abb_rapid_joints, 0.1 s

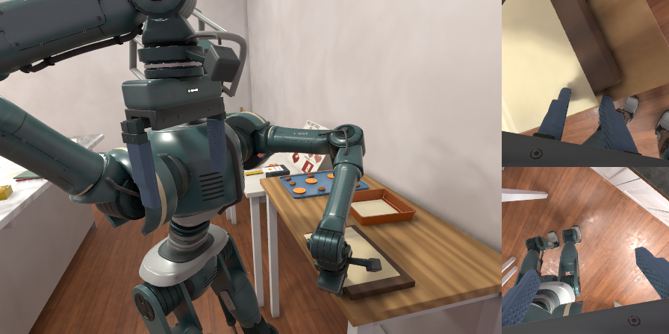R joints 6 135 28 106 -35 102 -148, 294 -295 432, 0 0 -100, 0 -100 0, 110. L joints 95 3 -120 91 -88 93 85, 400 78 27, 2 54 -84, -2 -84 -54, 34. Torso joints 438. Base. Camera 546 -541 563, -51 79 -33, 85 52 -5
T_ROB_R: MoveAbsJ [6.3,135.4,28.3,106.3,-35.1,102.1,-147.7], vmax, fine, tool0;
T_ROB_R: g_MoveTo 110.0;
T_ROB_L: MoveAbsJ [94.8,2.5,-119.8,91.4,-88.1,92.9,85.4], vmax, fine, tool0;
T_ROB_L: g_MoveTo 33.8;
Set_torso [438.0];
Set_base [0.0,0.0,0.0];

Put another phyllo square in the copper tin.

T_ROB_L: MoveAbsJ [96.0,3.2,-119.1,92.3,-87.4,93.6,85.2], vmax, fine, tool0;
Set_base [-0.1,0.0,0.0];
